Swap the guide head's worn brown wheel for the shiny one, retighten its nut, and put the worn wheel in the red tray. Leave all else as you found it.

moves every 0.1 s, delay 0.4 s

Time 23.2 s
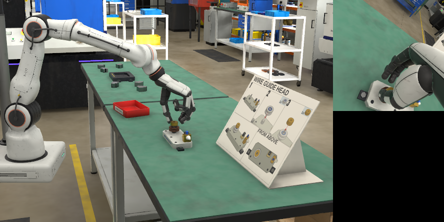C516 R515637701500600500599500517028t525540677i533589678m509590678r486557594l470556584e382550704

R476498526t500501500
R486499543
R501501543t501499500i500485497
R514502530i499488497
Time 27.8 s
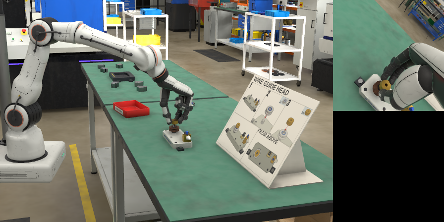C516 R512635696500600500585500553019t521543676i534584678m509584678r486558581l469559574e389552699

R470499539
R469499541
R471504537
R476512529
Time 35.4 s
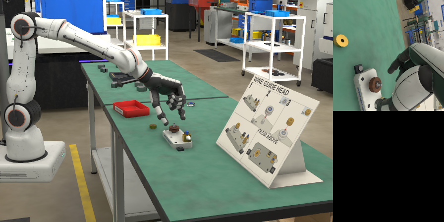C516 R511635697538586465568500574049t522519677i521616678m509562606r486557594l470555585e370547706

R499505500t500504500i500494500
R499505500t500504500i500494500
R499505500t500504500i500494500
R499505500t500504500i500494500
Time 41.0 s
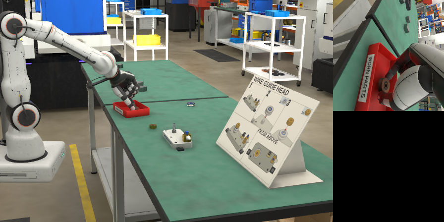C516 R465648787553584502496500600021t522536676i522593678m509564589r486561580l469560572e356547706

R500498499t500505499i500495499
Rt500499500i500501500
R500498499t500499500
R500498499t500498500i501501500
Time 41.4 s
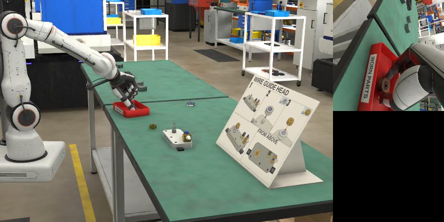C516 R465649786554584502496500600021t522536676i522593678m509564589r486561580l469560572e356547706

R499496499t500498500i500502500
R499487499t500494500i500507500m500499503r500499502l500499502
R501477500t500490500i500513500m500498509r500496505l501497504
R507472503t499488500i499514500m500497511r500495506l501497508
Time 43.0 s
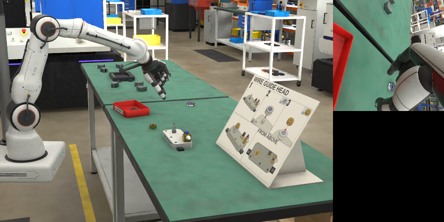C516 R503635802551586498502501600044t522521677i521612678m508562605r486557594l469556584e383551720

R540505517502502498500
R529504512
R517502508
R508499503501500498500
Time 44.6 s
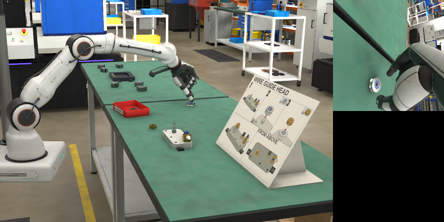C516 R534644819551586496507500600034t522528677i522606678m509562605r486557594l470555585e414572737

R499501499t500504500i500494500
Rt500504500i500494500
Rt500499500i500493500
Ri500493500
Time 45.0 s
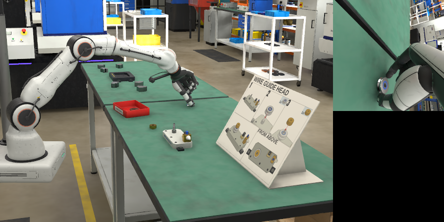C516 R534650819551586496507500600026t521533677i522599678m509562605r486557594l470555585e415573738

Rt500506499i500493498l500500499
R499499498t501516497i502485495m500500496r500501496l500501497
R498492493500501500500t502525494i503478493r500500496l501500496
R497482488500502500500i503480493m500500495r500500496l501501496
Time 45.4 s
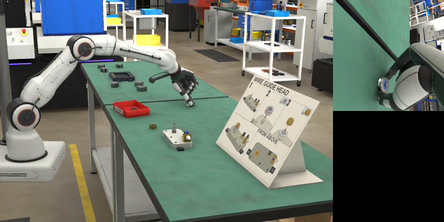C516 R534650819551586497507500600023t521534677i521595679m509562605r486557594l470555585e415573738

R496468480500504500500t502520495i502483495m500500495r500500496l501501496
R494462473500505500500t502522494i503481494r500500496l501501496
R493462465500505500500t503525494i504479494m500500496r500501496l500501497
R492467460500505501500t503526493i504477493m500500496r500501496l500501497
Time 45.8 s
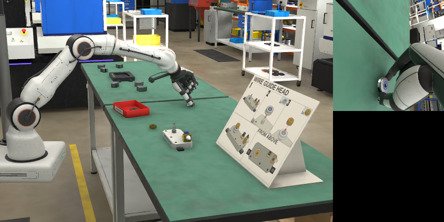C516 R534648817551586496508500600020t521535677i521591678m509562602r486557590l470556581e414572737

R492475456499508501500m500500496r499501496l500501497
R491482451499510501500m500500496r499501496l500501497
R490490450499510501500m500500496
R490496449499509500500m500501496r500502498l500501498
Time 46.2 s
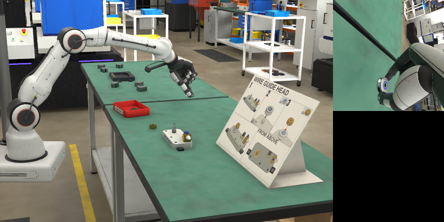C516 R531633804551585493515499599020t521536676i522592678m509563596r486558585l470557577e407564731

R490498449499509500500
R490498447499509501500
R490499448499509501500r499502499
R490500448499509501500
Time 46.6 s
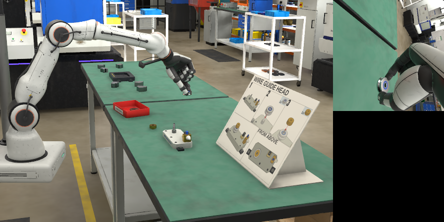C516 R528627783550586486529499596020t521536676i522592678m509563591r486559581l469559573e397556722

R490500449499508501500
R490499448499508500500
R490500447499508500500
R490500448499508501500
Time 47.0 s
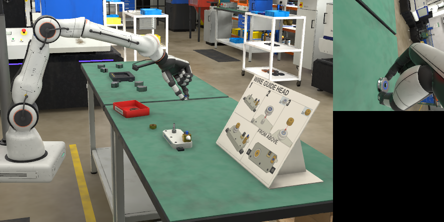C516 R523627760547586480541499591020t521536676i522592678m509564589r486561580l469559572e387551715

R490501448499508501500
R490502448499508501500
R490502448499508501500
R491501449499508501500
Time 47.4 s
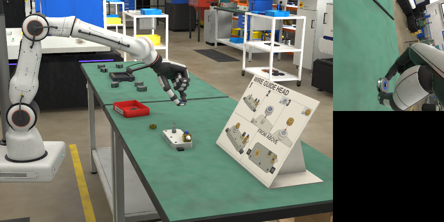C516 R519628737545586475551498586020t521536676i522592678m509564589r485561579l469559572e378549710

R491501453499507501500
R492501458499507500500
R494501469499505500500
R497500481498503501500
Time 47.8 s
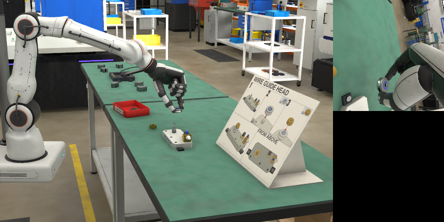C516 R515629715541586470561499579020t521536676i522592678m509564589r485561579l469559572e372547707

R498500491
R499499497499501500500
hold
Rt504525493i503477493
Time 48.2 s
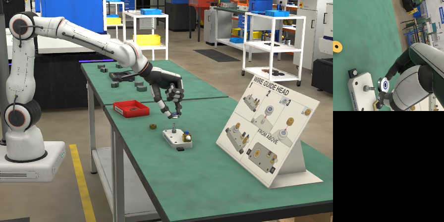C516 R512629698538586467567499574020t521536676i522592678m509564589r485561579l469559572e369547706

R500500499
R500506499
R500511499
R500511500
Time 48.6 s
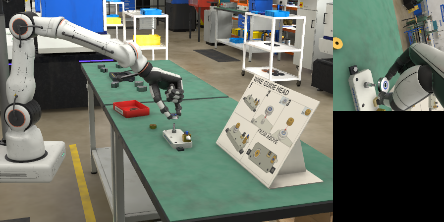C516 R511629697538586465568500573020t521536676i522592678m509564589r485561579l469559572e369547706

R499508500
R499508500
R499508500
R499510500
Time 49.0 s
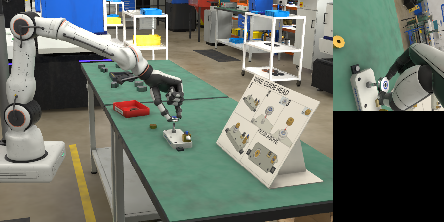C516 R512633697538586465568500573020t522536676i522592678m509564589r485561579l469559572e370547706

R499511499
R499512499
R499511500
R499506500
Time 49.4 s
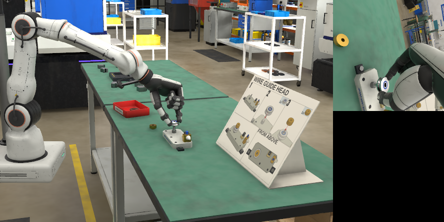C516 R512637697538586465568500573020t522536676i522592678m509564589r485561579l469559572e371547706

R499501500
hold
hold
Rt501513497i501488497
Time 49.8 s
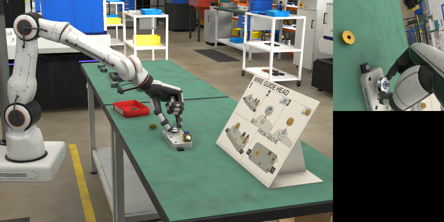C516 R512642697538586465568500573020t522536676i522592678m509564589r485561579l469559572e373548705

Rt501500500i500499500
Rt500499500i500501500
Rt500499500i500501500
Rt500498500i500501500
Rt500498500i500502500
Rt500494500i500508500m500499506r500498505l501498505
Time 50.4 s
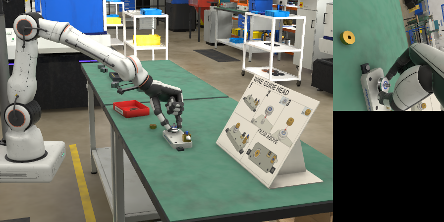C516 R512642697538586465568500573021t522536676i521593678m509564589r485561579l469559572e373548705

Rt500496500l500498505
Rt500499500m500500508r500497509l501498508
Ri500501500m500500509r500500505
R499495500m500500508r500501505l501499506
R499488500m500500503r500500503
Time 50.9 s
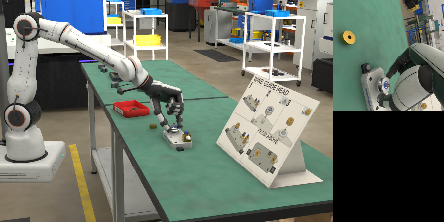C516 R512642697538586465568500573029t521530676i521600678m509563593r485560583l469558575e373548705

R498481501501500501500m500500503
R496478504502501502500r500499502
R494479507503502503500r500499502l501500501
R493485510504503504500
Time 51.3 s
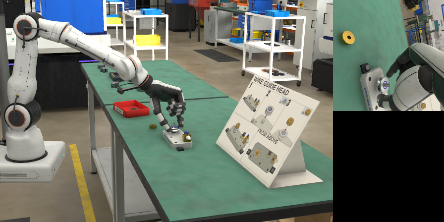C516 R512641697538586465568500573031t521531676i521603678m509562603r486559590l469556583e373548705

R494492508504503503500
hold
hold
hold
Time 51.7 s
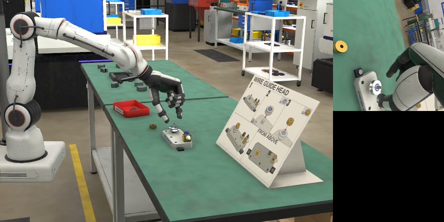C516 R510633699534588468569500572030t521531676i521603678m509562605r486558593l470556584e370547706

Rt500499500i500502500m499500501
Rt500489502i501513502m499499515
Rt499473502i505526502m497519549
Rt500464500i508532500m498552565
Rt501469498i509529497m500579550
Rt501480497i507518497m503556520
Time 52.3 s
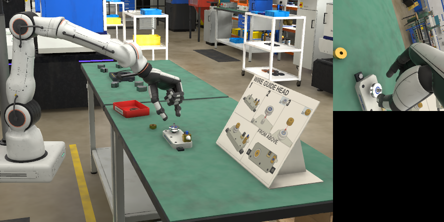C516 R509632701532590469571499571031t521530676i521603678m509562605r486557593l470556585e369547706

Ri504508498m503533502
R499499500m501514499
hold
hold
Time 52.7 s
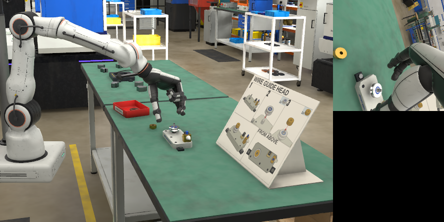C516 R509632701532590469571499571113t521493677i530641679m506614676r486557593l470556585e369547706

R494498507503502503500t499508502i500497501m500497500
R489497514506504505500t499514502i500491501m500491500
R486497520509505507500t500516501i500488501m500488500
R483498522510505509500t500511500i500490500m500488500
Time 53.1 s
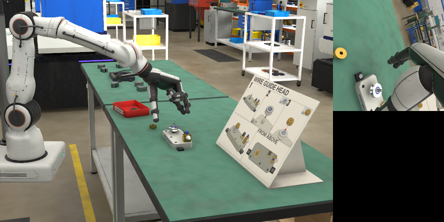C516 R509632701532590469571499571136t522484675i534648677m509648678r486557593l470556585e369547706

R482500523511506509500t500508499i500490499m500488500
R482501523511506509500i500491500m500495500
R482502524511506510500t500503500i500497500m500495500
R483503523511506509500t500503500m500498500
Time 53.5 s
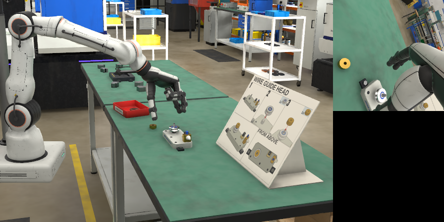C516 R503631708522595477575498566115t522500677i533636679m509638678r486557593l470556585e367547707

R485504519509506508500t500510501i500497500m500495500r500500498l500500498
R488504514507504506500t500501500i500501500m500499500r500500501l500499500
R494502507504502503500t500497500i500499500m500499500r500500501l500500501
hold
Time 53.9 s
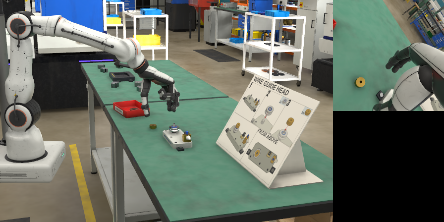C516 R496632718509599490580499560101t521506676i533627678m509629678r486557593l470556585e366547707

hold
hold
R499499500t500499500
R499500500t500502500i500499500m500497500
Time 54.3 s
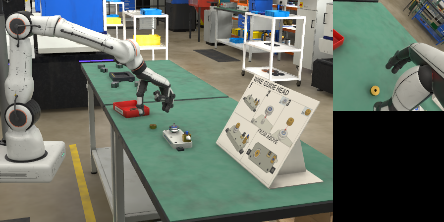C516 R491634725501600500584500554096t521509677i533628678m509626678r486557594l470555585e365547707

R499502500t500504500i500497500m500495500
R500505499t500504500i500497500m500495500
R500506499t500504500i500496500m500495500
R499506500t500504500i500496500m500495500
R498506500t500504500i500496500m500495500
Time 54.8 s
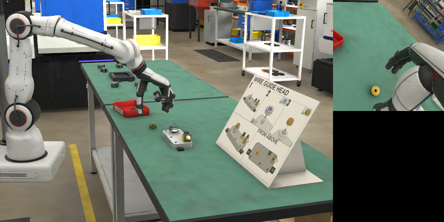C516 R491634725500600500584500554096t521508677i533626678m509624678r486557594l470555585e365547707

R499506500t500504500i500496500m500495500
R500505499t500504500i500496500m500495500
R499505499t500504500i500496500m500495500
R499506500t500504500i500496500m500495500
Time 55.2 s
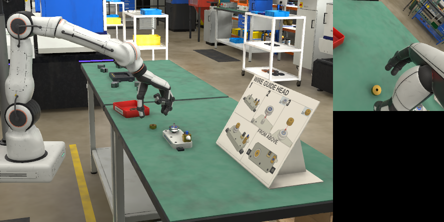C516 R491637725500600500584500554084t522513677i533621678m509618678r486557594l470555585e366547707

R499506500t500504500i500495500m500495500
R499506500t500504500i500495500m500495500
R499506499t500504500i500495500m500495500
R499506499t500504500i500495500m500495500
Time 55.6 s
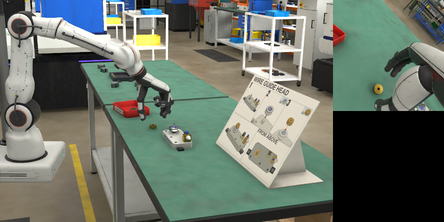C516 R491640725500600500584500554072t522519677i533615678m509610678r486557594l470555585e367547707

R500506500t500504500i500494500m500495500
R500506500t500504500i500494500m500495500
R499506500t500505500i500494500m500495500
R499505499t500505500i500494500m500495500
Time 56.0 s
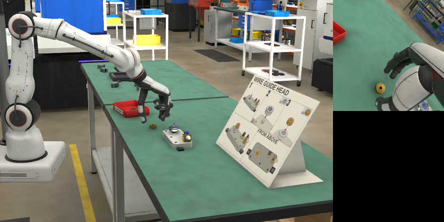C516 R491643725500600500584500554062t522523677i533609678m508604678r486557594l470555585e367547707

R499506499t500505500i500494500m500495500
R499506500t500505500i500494500m500495500
R499505500t500505500i500494500m501495500
R500505500t500505500i500494500m501495500
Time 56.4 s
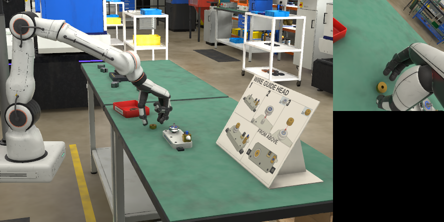C516 R491646726500600500584500554050t522529677i533602678m508598678r486557594l470555585e368547707

R500505499t499505500i500494500m500495500
R499503499t499505500i500494500m500494500
Rt500506500i500494500m500494500
R499500500t500506500i500493500m500494500
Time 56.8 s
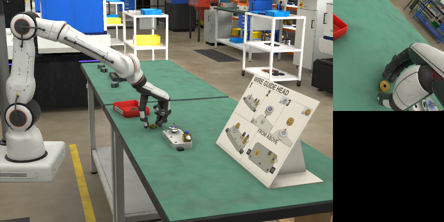C516 R491649725500600500584500554036t522535677i533594678m509591678r486557594l470555585e369547707

Rt500501500i500493500m500499500
Rt500507498i500497498m500497498l501500499
Rt502517495i499494497m499493496r500500496l501500496
R499498499t502521494i498493497m499491496
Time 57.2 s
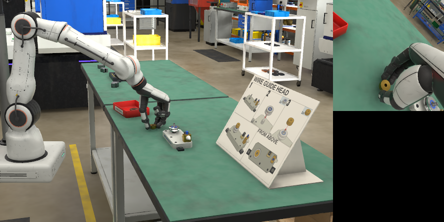C516 R491650725500600500584500554023t521541677i533586679m509585679r486557594l470555585e370547707

R500489498t502519495i498491497r500500496l501501496
R502479497r500500496l501501496
R504466495t502520495i498489497m500490496r500500496
R507457491t502522493i498489496m500489495r500501496l500501497
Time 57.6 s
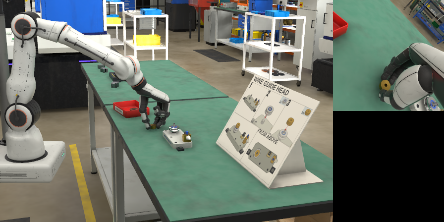C516 R491650725500600500584500554020t521542676i534584678m509583678r486557591l470556583e370547707

R512458482t502524493i498487496m499488495r500501496l500501497
R519467473t502525492i498487495r500501496l500501497
R526479465r500501496l500501497
R529492461l500501497
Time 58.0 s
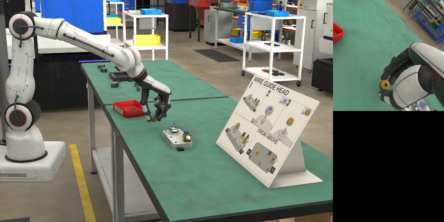C516 R492639724501600500584499554020t521543677i534585678m509583678r486557586l470557578e368547707

R529499461r499502498l500501498
R526501464500500500500
R519501473
R512501482r500502499
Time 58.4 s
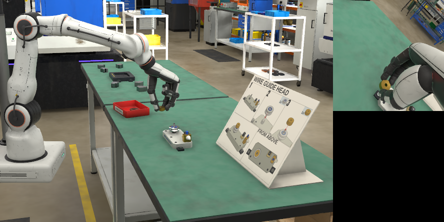C516 R501627711500600500584500554019t521543676i534584678m508583678r486559581l469558574e373548705

R505499492
hold
R499499500
hold
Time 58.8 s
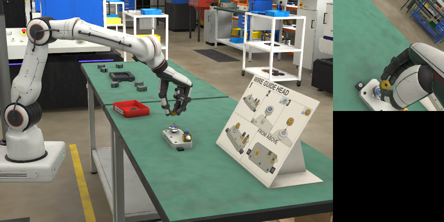C516 R511627697500600501584500555019t521543676i534584678m508583678r486560580l469559572e387551700

hold
hold
R498507501
R498514501
R498515500
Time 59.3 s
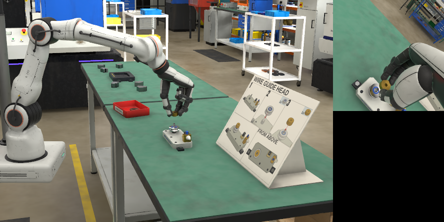C516 R512627696500600500584500554019t521543676i534584678m508583678r486561580l469559572e388552699

R498511500
R498508500
R499506500
R499506500
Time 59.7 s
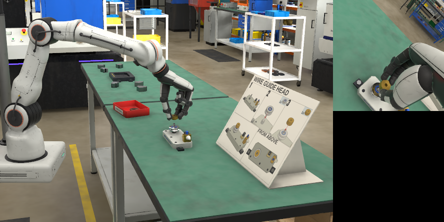C516 R512632696500600500584500555019t521543676i534584678m508583678r486561580l469559572e388552699

R499506500500501500500
R499503500500507500500
R499500500500514500500
R499500500500517500500
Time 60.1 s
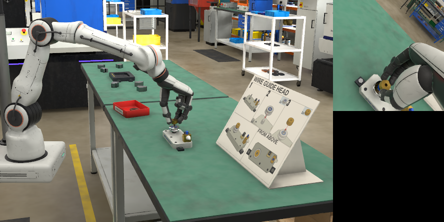C516 R512636696500600500584500554019t521543676i534584678m508583678r486561580l469559572e389552699

R498500500500518500500
R498500500499517500500
R498500500499516500500
R498500500499510500500t504525493i497487496
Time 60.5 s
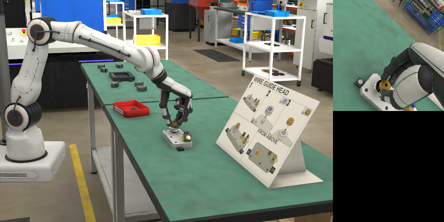C516 R512637696500600500591500542019t520543676i534584678m508583678r486561580l469559572e387551700

hold
R499500501500501500500
hold
hold
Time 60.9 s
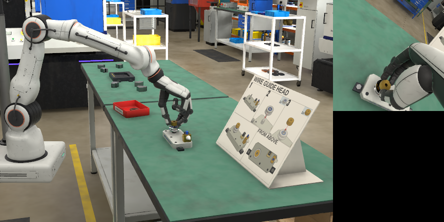C516 R512637696500600501598500519019t520543676i534584678m508583678r486561580l469559572e382550703

R499499499t503519494i498490496m500491496
R500498495t501507499i499497499m500497499
R504498482t500499500i500501500m500501500
R510498474t499499500
R512499494t498499499i500499499m500504500
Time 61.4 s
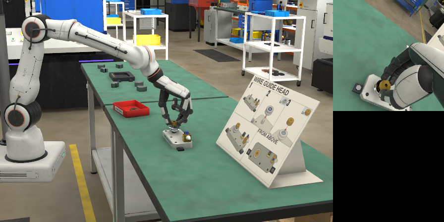C516 R512637696500600500599500517019t520543677i533584678m508583678r486561580l469559572e381550703

R509500526t500496500i500506500m500507500r500499502l500499502
R495499541t500499500i500506500r500500505l501496504
R480499539t508505500m500504500r500500505l501496504
R474499518500500499500t513513499r500500504l501498503
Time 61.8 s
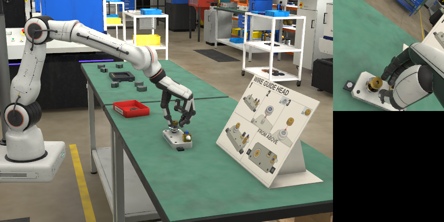C516 R515637689500600500599500517021t521542677i533585678m508584678r486561580l469559572e384550701

R475499489t504506499r500499503l501500502
R488499467t500502500r500499503l501500502
R502500455m500495499r500500503l501500502
R515502462t499500500m499485496r500500503l500500502
